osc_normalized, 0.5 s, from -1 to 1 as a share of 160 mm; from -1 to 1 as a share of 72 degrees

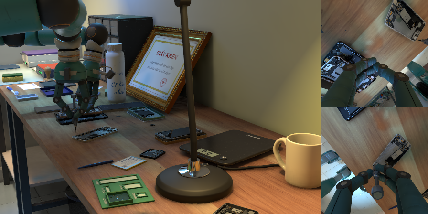R 483 -65 75, 0 0 -100, 89 -46 0, 4, tips 0 -11 145, 12 10 146, -12 11 146. L 552 70 51, -28 -13 -95, -70 -65 30, 0, tips 0 5 145, 12 -3 147, -12 -5 146. Base. Camera 172 -1256 391, 43 87 -25, 90 -45 -2

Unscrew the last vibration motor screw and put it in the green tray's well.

[0.012, 0.010, -0.012, -0.002, -0.007, -0.631, 1.00, 0.000, 0.000, 0.000, 0.000, 0.000, 0.000, 0.000, 0.000, 0.000, 0.000, 0.000, 0.000, 0.000, 0.000, 0.000, 1.00, 0.000, 0.000, 0.000, 0.000, 0.000, 0.000, 0.000, 0.000, 0.000, 0.000, 0.000, 0.000]
